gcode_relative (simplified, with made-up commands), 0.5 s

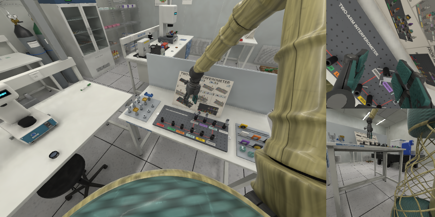R 717 -282 1016, 0 -1 -100, 14 -99 1, 58. Base. Camera 131 -10 1557, 70 -8 -71, -12 -99 0

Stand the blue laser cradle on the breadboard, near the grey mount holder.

G91 G1 X68.5 Y96.0 Z0.2 A0.1 B0.2 C15.8 S57.7
